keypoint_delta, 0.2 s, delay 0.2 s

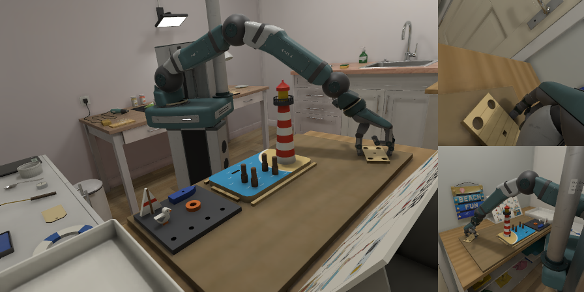R 436 348 761, -4 99 -12, 95 0 -32, 41, tips 15 8 124, 14 85 126, 6 43 74. Base. Camera 1239, -4 34 94, 99 12 0

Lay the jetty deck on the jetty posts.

R500501499517500494480501507t501509500i501491500m500500497 B500500500
